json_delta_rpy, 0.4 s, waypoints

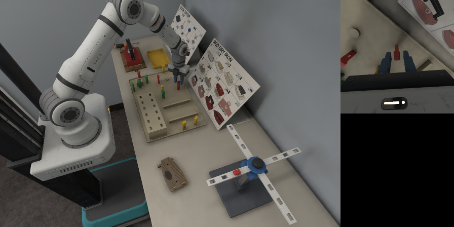R 583 261 72, -1 0 -100, 68 -73 0, 28. Base. Camera 305 -519 811, 16 60 -78, 95 -31 -4

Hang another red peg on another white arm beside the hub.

{"arm": {"position": {"x": -0.3, "y": 0.2, "z": 0.0}, "grip": 0.00}, "base": {"forward": -0.1, "left": 0.0, "turn_left": 0.0}}
